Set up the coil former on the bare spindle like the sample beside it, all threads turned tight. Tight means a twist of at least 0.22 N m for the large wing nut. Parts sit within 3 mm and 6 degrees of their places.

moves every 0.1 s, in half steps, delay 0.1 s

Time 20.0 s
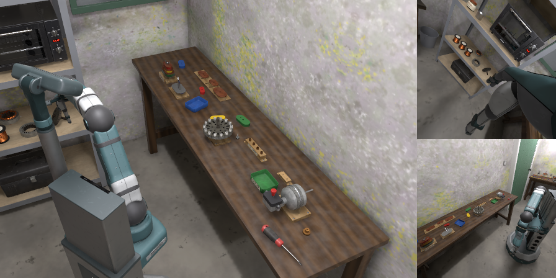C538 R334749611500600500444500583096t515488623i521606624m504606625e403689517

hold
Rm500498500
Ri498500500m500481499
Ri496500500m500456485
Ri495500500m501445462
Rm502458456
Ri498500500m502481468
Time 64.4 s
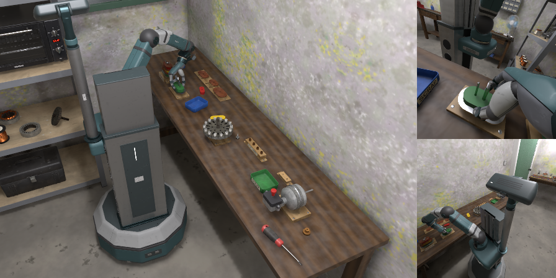C538 R452793745518590461409500458027t516516624i515571625m506545564e421706716

R500492500t500497500i500503500
R500470500t500495500i500505500
R501448501t500484500i500520500m500499504
R503430505500504494500t500487500i501520500m500500506
R506426511499512486500m500500506
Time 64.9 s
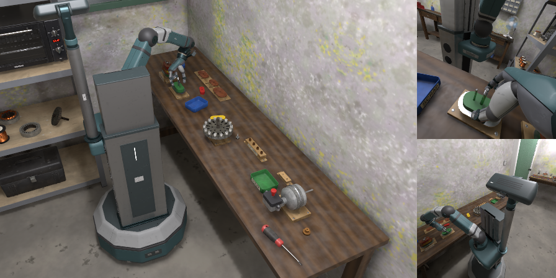C538 R452785745518590461409500458044t515505625i515584626m506544566e420704714

R514448523501526472500i500505500m500500506
R522478535503540457500m500499505
R527496545504548453500
R527498545506552454500
R527498545507554458500
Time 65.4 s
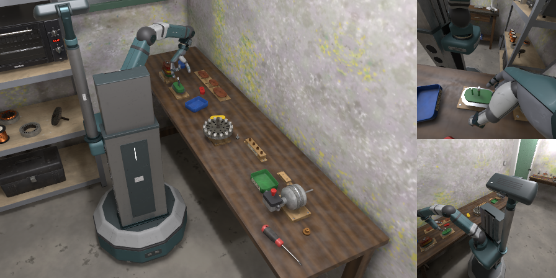C538 R458776753533583455406531488054t515500624i515593626m506544574e418702713

R528498544509556460500
R528500544512556462500
R528498544513558464500
R530496542515558468500
R532496542517560472500
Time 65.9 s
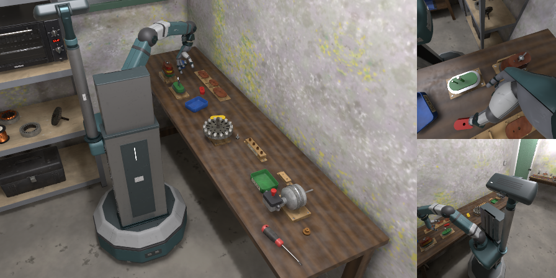C538 R465775765534575443429560537054t515500624i515593626m506544574e420704714

R532496542518562473500
R531496541520562475500
R529496539521562479500
R529496539523560480500
R531496541526560483500
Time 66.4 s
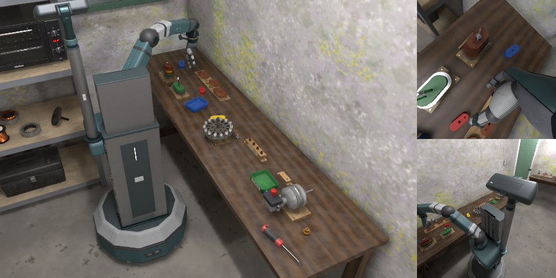C538 R473774776517579442476561576054t515500624i515593626m506544574e421705714

R529494539527562484500
R529494539529562488500
R528496538531562490500
R529496536534560492500
R528494535535560494500
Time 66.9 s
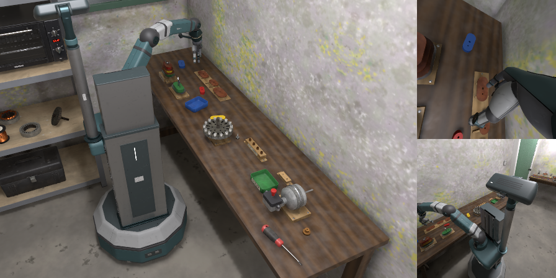C538 R480773787497591460529539587054t515500624i515593626m506544574e422704713

R526494537537558498500
R526496537538556499500
R528496535541556502500
R526496534544556504500
R525498535544552507500
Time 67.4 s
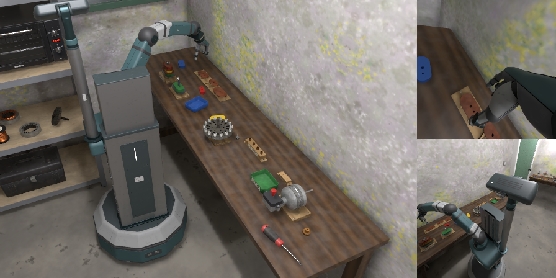C538 R487772798486599498572512568054t515500624i515593626m506544574e421701709

R525500535546550508500
R525500535547546510500
R522500530545540510500
R513500519529524507500
hold
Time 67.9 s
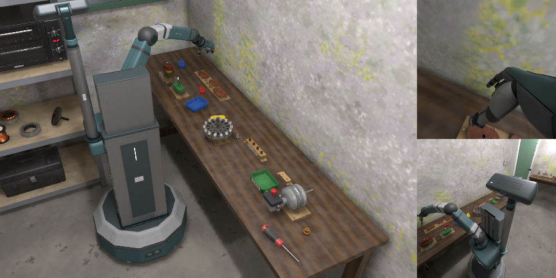C538 R493772809486589542594498535054t516500624i515593626m506544574e421700708

hold
R501500499500500500500
hold
B495500500
B486500501
R500498497 B475500502
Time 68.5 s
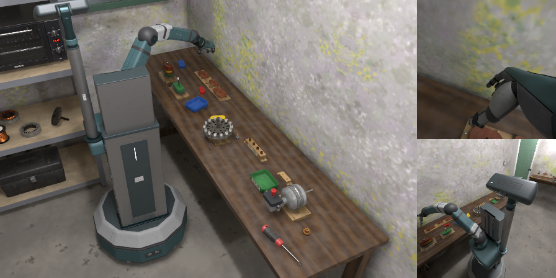C538 R493772809487588545594498533054t516500624i515593626m506544574e421700708

B465500504
B457500505
B449500506
B442500506
B436500507
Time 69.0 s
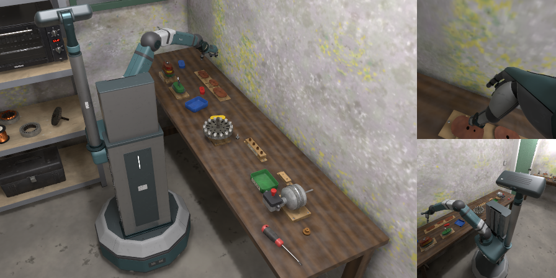C538 R498771792486588544594498534054t515500624i515593626m506544574e427700690

B433499507
B431499508
B430499506
B431500505
B433500505
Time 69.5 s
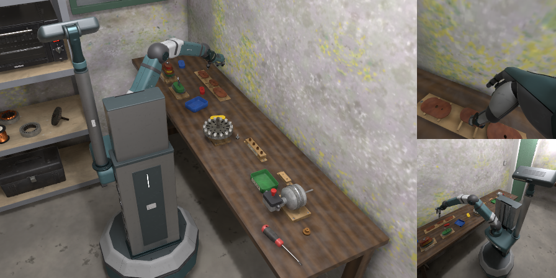C538 R508771762485588544593498537054t515500624i515593626m506544574e440700658

B437500506
B443500507
B450500506
B458500505
B466500504
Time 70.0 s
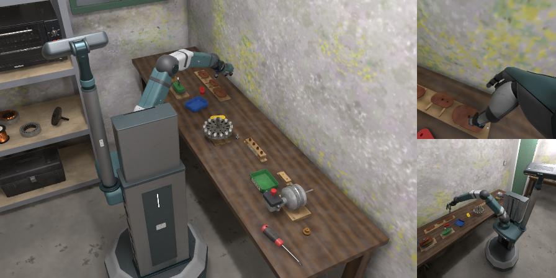C538 R518771734484588544592498539054t515500624i515593626m506544574e452700630

B476500503
B486500502
hold
hold
hold
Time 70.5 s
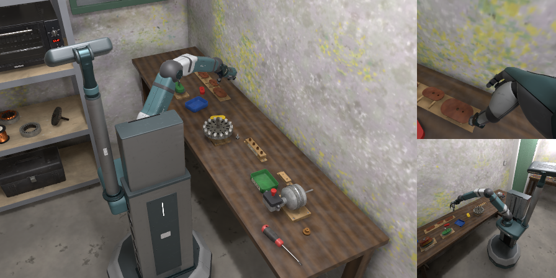C538 R521771725483588544592498540054t515500624i515593626m506544574e456700620

hold
R495524514 B500500500
R488552532501498501500
R482572545503498503500
R479574545503498503500
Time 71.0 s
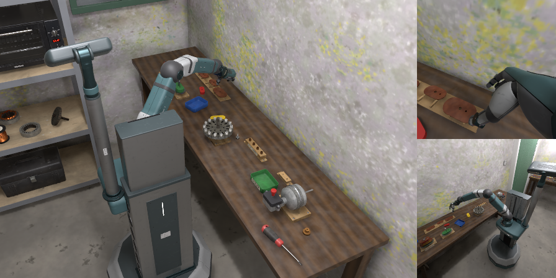C538 R520777729482588544591498540054t515500624i515593626m506544574e457702623

R479568542503498503500
R484560536503498503500
R489550525
R492538515
R495520506
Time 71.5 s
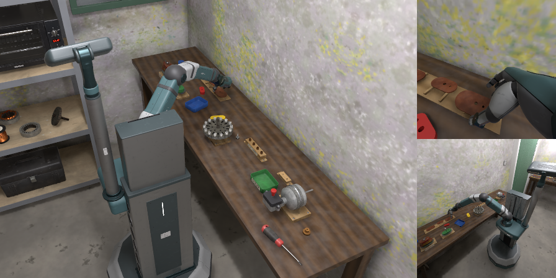C538 R515794739479587545591500542054t515500624i515593626m506544574e459712632

hold
R500500500500500500500
hold
Rt499506500i500496500
R500508500
R500518500t500505500
